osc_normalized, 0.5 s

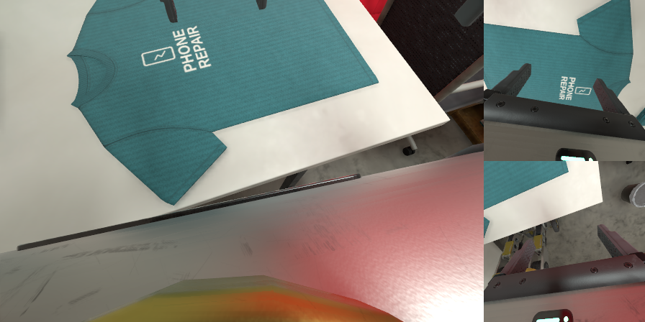R 283 -369 1076, 0 0 -100, 0 -100 0, 110. L 401 -43 1043, 0 0 -100, 0 100 0, 110. Base. Head -12 69. Camera 95 -12 1254, 35 -8 -93, -21 -98 0

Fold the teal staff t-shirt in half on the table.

[-0.001, -0.005, -0.001, 0.000, 0.000, 0.000, -1.00, 0.000, 0.000, 0.000, 0.000, 0.000, 0.000, -1.00, 0.000, 0.000, 0.313, 0.000, 0.000]
